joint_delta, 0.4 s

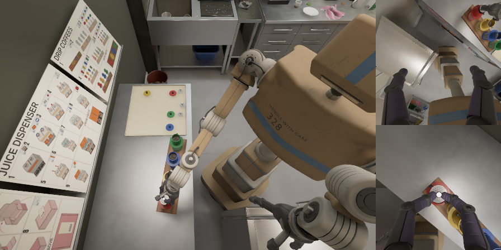R joints 45 -7 -20 48 -1 -70 113, 603 -147 209, 42 -1 -91, -2 -100 0, 8, tips 0 -11 146, 0 13 147. L joints 144 6 -121 86 -73 55 -107, 384 144 559, 0 0 -100, 0 -100 0, 126, tips 0 75 146, 0 -74 147. Torso joints 707. Base. Camera 567 -12 1134, -29 -36 -89, -79 62 0

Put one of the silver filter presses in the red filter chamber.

R496500500487499516496492t500506498i500490497 B500500500
